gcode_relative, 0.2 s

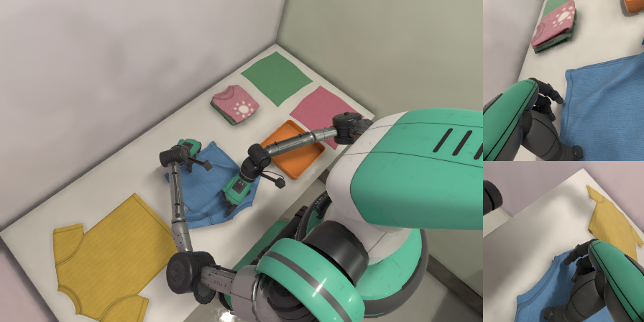R 314 54 38, 1 -1 -100, -10 100 -1, 49, tips 15 3 124, 15 91 125, 7 43 74, -10 40 66, -22 39 59. L 546 47 37, -1 0 -100, -46 89 0, 50, tips 15 -2 124, 15 -91 125, 6 -43 74, -10 -40 66, -21 -39 60. Base. Camera 140 344 992, 26 -39 -88, -71 -69 10

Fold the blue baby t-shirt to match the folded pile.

T1 G91 G1 X0.9 Y-0.2 Z-7.4 A-0.1 B0.1 C0.2 S49.8
T2 G91 G1 X-0.1 Y-0.2 Z-8.3 A0.0 B0.0 C0.0 S50.3
